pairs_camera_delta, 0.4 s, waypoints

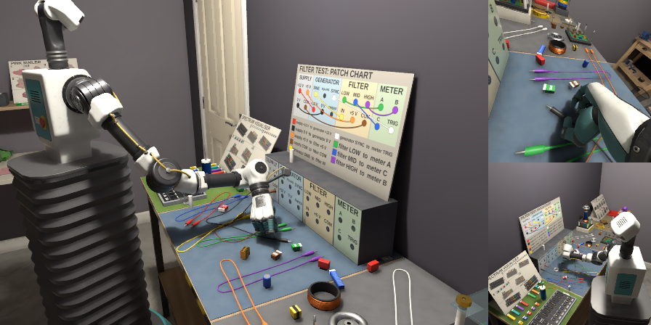R 104 237 1208, 34 91 25, -16 32 -93, 11, tips 17 29 106, 18 66 107, 6 43 74, -10 40 66, -21 39 59. Base. Camera 637, -3 -95 -32

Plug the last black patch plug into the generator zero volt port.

position x=+22 y=+28 z=+8 rotation rx=+0.1 ry=+0.2 rz=+0.2 grip=+1 thumb thumb_x=+0 thumb_y=+0 thumb_z=+0 index index_x=+0 index_y=+0 index_z=+0 middle middle_x=+0 middle_y=+0 middle_z=-1 little little_x=+0 little_y=-1 little_z=+0 | base forward=+0 left=+1 turn_left=+0.0
